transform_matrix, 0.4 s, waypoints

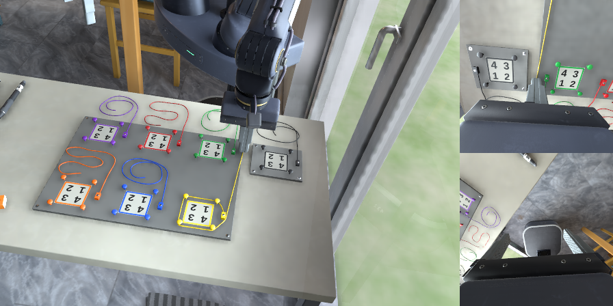R 484 44 945, 0 0 -100, 0 -100 0, 110. L 341 497 801, 0 1 -100, 71 -71 0, 0. Camera 796 929 1407, -49 -51 -71, -78 62 10
right matrix: 1.000 0.000 -0.003 0.484 0.000 -1.000 -0.002 0.044 -0.003 0.002 -1.000 0.945; gripper: 0.110
left matrix: 0.709 0.706 0.004 0.341 0.706 -0.709 0.007 0.497 0.008 -0.002 -1.000 0.801; gripper: 0.000

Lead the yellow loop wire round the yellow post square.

right matrix: 1.000 0.000 -0.001 0.483 0.000 -1.000 -0.001 0.044 -0.001 0.001 -1.000 0.945
left matrix: 0.432 0.902 -0.003 0.349 0.902 -0.432 -0.002 0.495 -0.003 -0.002 -1.000 0.816
